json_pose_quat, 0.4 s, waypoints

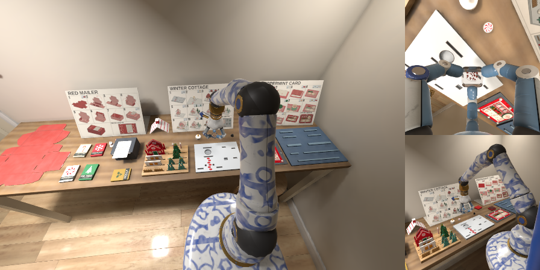R 548 30 100, 0 0 -100, 33 -94 0, 33, tips 0 -25 132, 21 12 132, -21 12 132. Base. Head -5 49. Camera 18 144 726, 65 -6 -76, -9 -100 0
{"arm": {"position": [0.548, 0.030, 0.100], "rotation": [0.001, 0.986, 0.166, 0.001], "gripper": 0.033, "thumb": [0.000, -0.025, 0.132], "index": [0.021, 0.012, 0.132], "middle": [-0.021, 0.012, 0.132]}, "base": [0.000, 0.000, 0.000], "head": [-0.086, 0.858]}

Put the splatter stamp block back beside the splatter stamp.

{"arm": {"position": [0.591, 0.178, 0.108], "rotation": [-0.004, 0.939, 0.344, 0.003], "gripper": 0.018, "thumb": [0.000, -0.017, 0.128], "index": [0.011, 0.006, 0.127], "middle": [-0.012, 0.006, 0.128]}}
